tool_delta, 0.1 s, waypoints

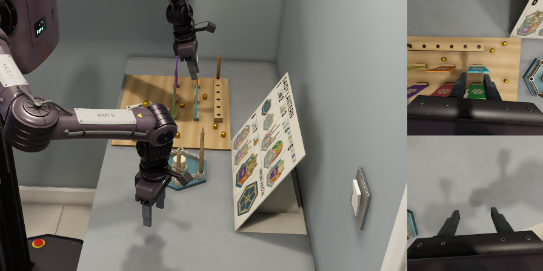R -81 1028 1148, -1 100 0, -37 0 -93, 64. L 12 947 1743, 26 97 -2, -8 0 -100, 34. Base. Camera 1123, 2 57 82, 100 -4 0

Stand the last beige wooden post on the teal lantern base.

R501501500 L514449503501500499500 B500500500
